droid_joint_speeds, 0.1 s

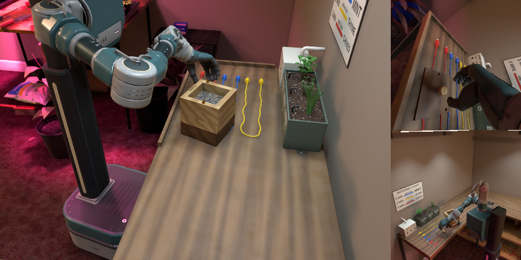R joints 80 24 -98 126 36 -60 33, 403 128 73, 37 -2 -93, 24 97 7, 46, tips 15 17 124, 21 77 125, 4 78 126, -12 78 122, -28 80 109. Torso joints 638. Base. Camera 765 -879 668, -29 74 -60, 93 37 0

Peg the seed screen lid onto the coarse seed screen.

[-0.03, 0.01, -0.02, 0.00, -0.05, 0.00, 0.00, 0.53, 0.000, 0.000, 0.000, 0.000, 0.000, 0.000, 0.002, -0.015, 0.000, 0.000, 0.000, 0.000, 0.000, 0.000, 0.000, 0.000, 0.000, 0.000, 0.00]
